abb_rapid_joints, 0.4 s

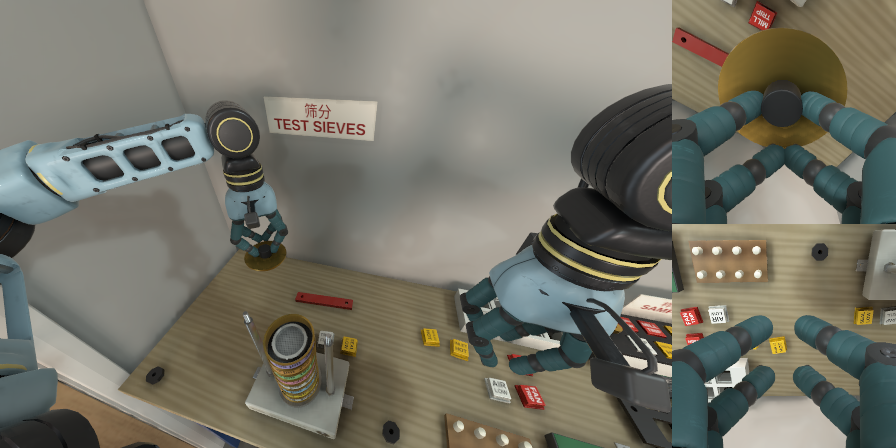R joints 113 47 -76 126 124 -104 -4, 302 -130 334, -2 1 -100, 0 100 1, 12, tips 19 -14 131, 19 14 131, -19 14 131, -19 -14 131. L joints 126 60 -107 110 111 -98 -8, 426 253 293, 0 0 -100, -55 83 0, 18, tips 18 16 131, 19 -18 132, -19 -6 127, -19 7 127. Torso joints 688. Base. Camera 137 22 601, 77 20 -61, 25 -97 0
T_ROB_R: MoveAbsJ [113.4,47.4,-75.6,126.4,123.5,-104.3,-4.3], vmax, fine, tool0;
T_ROB_R: g_MoveTo 12.2;
T_ROB_R: Set_thumb [18.7,-14.2,130.9];
T_ROB_R: Set_index [18.6,14.2,130.9];
T_ROB_R: Set_middle [-18.6,13.8,130.8];
T_ROB_R: Set_ring [-18.6,-14.1,131.1];
T_ROB_L: MoveAbsJ [125.9,60.0,-107.0,109.9,110.9,-97.6,-7.7], vmax, fine, tool0;
T_ROB_L: g_MoveTo 18.0;
T_ROB_L: Set_thumb [18.5,15.8,131.0];
T_ROB_L: Set_index [18.6,-18.4,131.6];
T_ROB_L: Set_middle [-18.6,-5.8,127.5];
T_ROB_L: Set_ring [-18.6,6.7,127.3];
Set_torso [687.7];
Set_base [0.0,0.0,0.0];

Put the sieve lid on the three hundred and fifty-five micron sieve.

T_ROB_R: MoveAbsJ [113.5,49.1,-75.3,127.5,122.8,-105.0,-5.3], vmax, fine, tool0;
T_ROB_R: g_MoveTo 12.4;
T_ROB_R: Set_thumb [18.7,-14.4,131.0];
T_ROB_R: Set_index [18.6,14.5,131.0];
T_ROB_R: Set_middle [-18.6,13.8,131.0];
T_ROB_R: Set_ring [-18.6,-14.4,131.2];
T_ROB_L: MoveAbsJ [129.3,57.0,-101.0,119.4,119.5,-99.2,-13.8], vmax, fine, tool0;
T_ROB_L: g_MoveTo 3.3;
T_ROB_L: Set_thumb [18.5,4.3,127.2];
T_ROB_L: Set_index [18.6,0.0,123.9];
T_ROB_L: Set_middle [-18.6,-0.8,125.4];
T_ROB_L: Set_ring [-18.6,0.9,124.6];
